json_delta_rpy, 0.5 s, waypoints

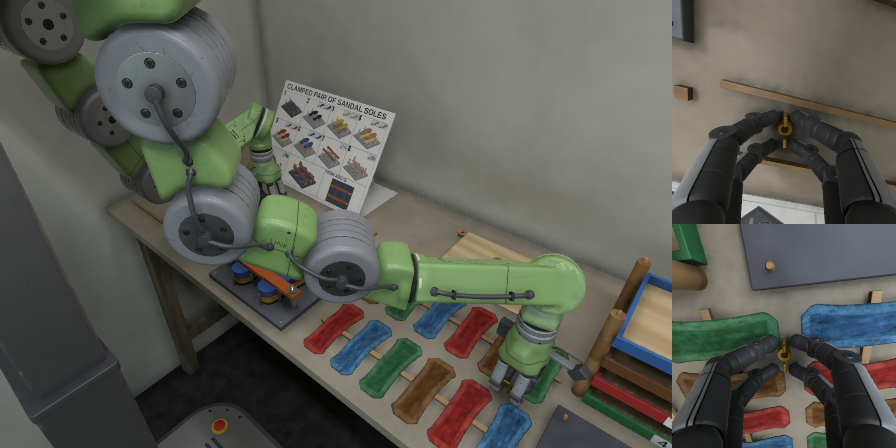R 406 -535 17, 1 1 -100, -100 7 0, 12, tips 19 -14 146, 18 14 146, -18 13 147, -18 -14 146. L 499 230 18, 0 0 -100, -23 97 0, 10, tips 19 14 147, 18 -13 147, -18 -14 147, -18 12 147. Base. Camera -137 -621 709, 59 55 -59, 67 -74 -1

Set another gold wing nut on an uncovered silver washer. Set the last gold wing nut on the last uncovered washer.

{"right": {"position": {"x": 0.0, "y": -0.2, "z": 0.3}, "rotation": {"roll": -0.1, "pitch": 0.0, "yaw": 0.0}, "grip": 0.00, "thumb": {"thumb_x": 0.0, "thumb_y": 6.7, "thumb_z": 0.0}, "index": {"index_x": 0.0, "index_y": -7.4, "index_z": 0.1}, "middle": {"middle_x": 0.0, "middle_y": -9.0, "middle_z": 0.1}, "ring": {"ring_x": 0.0, "ring_y": 8.4, "ring_z": 0.1}}, "left": {"position": {"x": -0.2, "y": -0.1, "z": -0.1}, "grip": 0.00, "thumb": {"thumb_x": -1.0, "thumb_y": -6.4, "thumb_z": -0.6}, "index": {"index_x": 0.0, "index_y": 5.6, "index_z": -0.7}, "middle": {"middle_x": 0.0, "middle_y": 6.5, "middle_z": -0.7}, "ring": {"ring_x": 0.0, "ring_y": -5.8, "ring_z": -0.8}}, "base": {"forward": 0.2, "left": -0.1, "turn_left": 0.0}}
